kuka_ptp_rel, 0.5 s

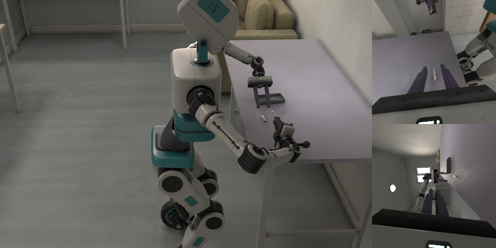R joints 64 59 -93 100 2 49 162, 419 -58 169, 0 100 -1, -19 -1 -98, 10. L joints 82 73 -104 93 -35 59 -95, 431 241 76, 2 -80 -60, -100 -3 0, 45. Torso joints 291. Base. Camera -108 -1728 1244, 5 84 -54, 100 -6 0

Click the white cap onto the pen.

R: GRIP(0.0)
L: PTP_REL {A1 -2.12, A2 -3.46, A3 -3.25, A4 -2.75, A5 2.66, A6 -3.57, A7 -4.70}
L: GRIP(34.8)
